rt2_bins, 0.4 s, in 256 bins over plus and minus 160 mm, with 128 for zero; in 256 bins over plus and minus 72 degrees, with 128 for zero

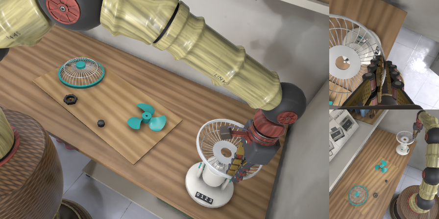R 158 -703 262, 0 0 -100, -98 -22 0, 6. Camera -257 -541 866, 68 11 -72, 28 -95 12

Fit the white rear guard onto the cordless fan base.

0 128 129 102 128 128 128 255
